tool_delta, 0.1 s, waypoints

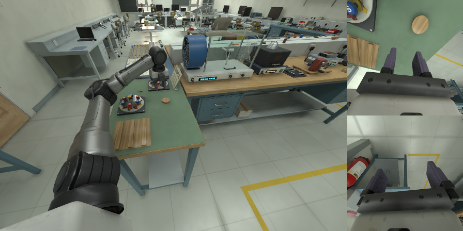R 373 274 -489, 0 100 0, -36 0 93, 94. L -80 363 616, -1 100 0, 91 1 42, 40. Base. Head 69 45. Camera 511, 0 70 71, 100 0 0

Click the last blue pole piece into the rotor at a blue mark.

R500500500500500500500 L485517495500500500500 B499500500 E498500
